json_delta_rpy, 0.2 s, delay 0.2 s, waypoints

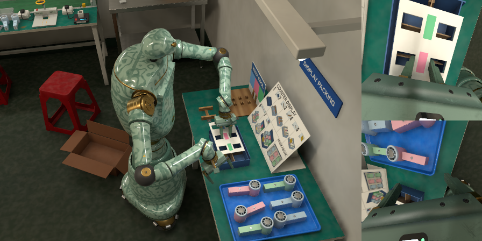R 459 -315 123, 42 7 -91, -69 -63 -37, 110. L 452 -18 69, 13 -31 -94, -93 -37 -1, 35. Base. Camera 497 -1320 1489, -16 69 -71, 98 20 -2

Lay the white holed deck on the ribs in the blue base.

{"right": {"position": {"x": 0.2, "y": 0.1, "z": 0.3}}, "left": {"position": {"x": 1.6, "y": -1.0, "z": -2.2}, "rotation": {"roll": -0.7, "pitch": 0.0, "yaw": -0.5}, "grip": 0.27}}
